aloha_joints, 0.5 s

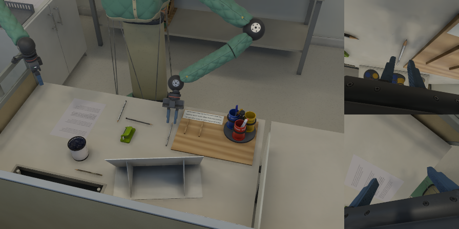R joints 72 77 -95 124 -107 73 -79, 563 -425 220, 0 0 -100, -78 -63 0, 110. L joints 32 63 -76 118 3 -53 -99, 625 322 45, 67 -2 -74, 3 100 0, 28. Torso joints 837. Base. Camera 1947 601 1519, -67 -14 -72, -17 98 -3
[0.557, 1.099, -1.330, 2.055, 0.046, -0.927, -1.729, 0.25, 1.257, 1.345, -1.664, 2.159, -1.864, 1.276, -1.385, 1.00, 0.837, 0.000, 0.000, 0.000]

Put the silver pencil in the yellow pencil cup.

[0.532, 1.068, -1.333, 2.003, 0.007, -0.909, -1.705, 0.00, 1.257, 1.345, -1.664, 2.159, -1.864, 1.276, -1.385, 1.00, 0.837, 0.000, 0.000, 0.000]
